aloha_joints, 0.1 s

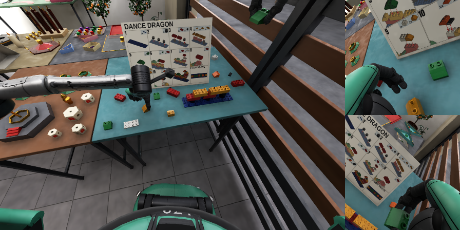R joints 112 55 -66 99 86 -88 25, 545 -201 1132, 0 0 -100, 94 34 0, 26, tips 16 25 124, 23 66 125, 6 66 125, -10 43 56, -22 42 51. L joints 94 45 -96 118 46 -96 110, 502 151 832, 0 0 -100, -81 -59 0, 57, tips 15 -11 124, 24 -83 125, 7 -83 125, -10 -40 66, -22 -39 60. Torso joints 191. Base. Head 3 44. Camera 162 4 1225, 57 4 -82, 5 -100 -1
[1.649, 0.780, -1.682, 2.057, 0.803, -1.671, 1.927, 0.59, 0.015, -0.011, 0.124, 0.024, -0.083, 0.125, 0.007, -0.083, 0.125, -0.010, -0.040, 0.066, -0.022, -0.039, 0.060, 1.954, 0.955, -1.150, 1.734, 1.498, -1.535, 0.443, 0.27, 0.016, 0.025, 0.124, 0.023, 0.066, 0.125, 0.006, 0.066, 0.125, -0.010, 0.043, 0.056, -0.022, 0.042, 0.051, 0.191, 0.000, 0.000, 0.000, 0.052, 0.768]

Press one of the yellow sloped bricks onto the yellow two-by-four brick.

[1.616, 0.792, -1.705, 2.047, 0.761, -1.616, 1.900, 0.50, 0.015, -0.016, 0.124, 0.024, -0.078, 0.125, 0.007, -0.078, 0.125, -0.010, -0.040, 0.066, -0.021, -0.039, 0.060, 1.953, 0.955, -1.150, 1.733, 1.498, -1.535, 0.442, 0.11, 0.018, 0.053, 0.114, 0.022, 0.051, 0.121, 0.005, 0.053, 0.120, -0.010, 0.044, 0.055, -0.021, 0.041, 0.051, 0.191, 0.000, 0.000, 0.000, 0.052, 0.767]
